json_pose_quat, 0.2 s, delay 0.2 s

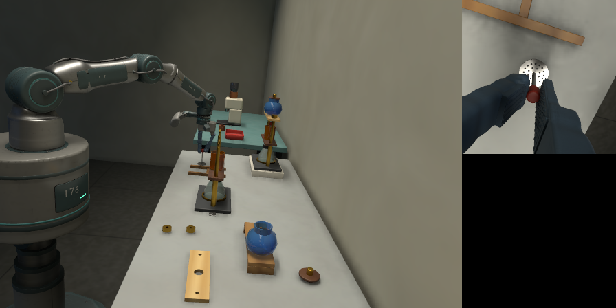R 318 699 70, 0 -1 -100, -95 -30 0, 12. Base. Camera 886 -836 557, -25 92 -29, 95 29 10
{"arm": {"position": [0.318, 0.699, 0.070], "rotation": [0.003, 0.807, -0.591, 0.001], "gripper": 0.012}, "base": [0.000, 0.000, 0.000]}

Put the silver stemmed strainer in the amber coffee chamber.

{"arm": {"position": [0.322, 0.680, 0.110], "gripper": 0.006}}
